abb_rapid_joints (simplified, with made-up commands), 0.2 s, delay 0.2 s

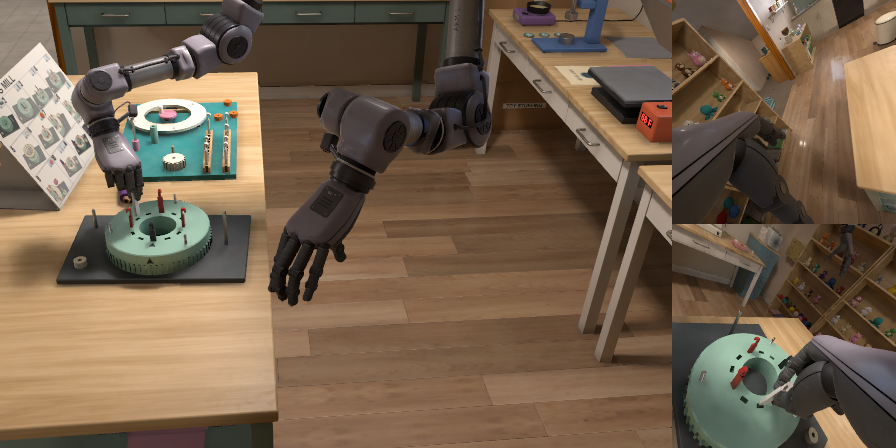R joints 26 8 62 48 -87 -88, 516 -229 129, -1 6 -100, 13 99 6, 0, tips 14 40 124, 21 54 125, 5 45 63, -12 43 56, -28 40 51. L joints 24 25 91 24 -78 0, 592 424 327, 0 0 -100, -100 0 0, 96, tips 15 12 123, 26 -105 124, 5 -106 125, -16 -106 122, -40 -102 103. Torso joints 787. Base. Camera 1149 1031 947, -59 -59 -55, -72 69 3
T_ROB_R: MoveAbsJ [25.9,8.4,62.1,48.0,-87.1,-88.0], v10, fine, tool0;
T_ROB_R: g_MoveTo 0.0;
T_ROB_R: Set_thumb [14.0,39.9,124.3];
T_ROB_R: Set_index [21.0,54.1,125.3];
T_ROB_R: Set_middle [5.0,44.8,62.9];
T_ROB_R: Set_ring [-11.7,42.5,55.8];
T_ROB_R: Set_little [-27.6,39.6,50.8];
T_ROB_L: MoveAbsJ [24.2,24.6,90.8,24.5,-78.0,0.4], v10, fine, tool0;
T_ROB_L: g_MoveTo 96.0;
T_ROB_L: Set_thumb [15.0,12.0,123.1];
T_ROB_L: Set_index [25.9,-105.4,124.4];
T_ROB_L: Set_middle [5.0,-106.2,125.3];
T_ROB_L: Set_ring [-16.1,-106.3,121.7];
T_ROB_L: Set_little [-39.7,-102.0,103.2];
Set_torso [786.9];
Set_base [0.0,0.0,0.0];

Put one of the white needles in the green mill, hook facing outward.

T_ROB_R: MoveAbsJ [25.4,8.0,61.4,47.0,-84.9,-89.6], v40, fine, tool0;
T_ROB_R: Set_thumb [19.0,50.9,120.3];
T_ROB_R: Set_index [20.0,43.2,121.2];
T_ROB_R: Set_ring [-11.6,42.6,55.7];
T_ROB_R: Set_little [-27.6,40.6,50.8];
Set_base [0.0,0.2,0.0];
